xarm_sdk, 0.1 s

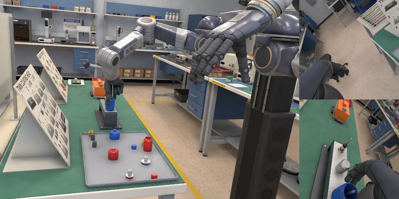R 479 -318 976, 0 0 -100, -39 -92 0, 46, tips 15 16 124, 24 77 125, 6 78 125, -10 41 61, -22 40 55. L 362 381 1226, 0 0 -100, -100 0 0, 96, tips 15 12 123, 21 -106 124, 4 -106 125, -13 -107 122, -28 -104 102. Base. Camera 664 867 1314, -29 -92 -26, -96 28 8
right.set_servo_cartesian([478.6, -318.0, 976.4, 179.9, -0.1, -23.2])
right.set_gripper_position(407)
right.move_thumb(14.6, 16.3, 123.9)
right.move_index(23.9, 77.0, 125.3)
right.move_middle(6.2, 77.6, 125.3)
right.move_ring(-10.3, 41.0, 61.4)
right.move_little(-21.7, 39.9, 55.5)
left.set_servo_cartesian([361.8, 380.9, 1226.0, 179.8, 0.1, -90.3])
left.set_gripper_position(850)
left.move_thumb(15.1, 12.0, 123.1)
left.move_index(21.1, -105.7, 124.2)
left.move_middle(4.0, -106.2, 125.3)
left.move_ring(-12.5, -106.9, 121.5)
left.move_little(-28.1, -104.4, 102.2)
base.move(0.0, 0.0, 0.0)

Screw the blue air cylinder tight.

right.set_servo_cartesian([478.2, -318.4, 976.4, 179.9, 0.0, 1.3])
right.set_gripper_position(412)
right.move_thumb(14.2, 15.8, 123.9)
right.move_index(23.9, 77.3, 125.3)
right.move_middle(6.2, 77.8, 125.2)
right.move_ring(-10.3, 41.2, 64.0)
right.move_little(-21.8, 40.0, 57.7)
left.set_servo_cartesian([361.4, 380.5, 1226.1, 179.8, 0.2, -90.3])
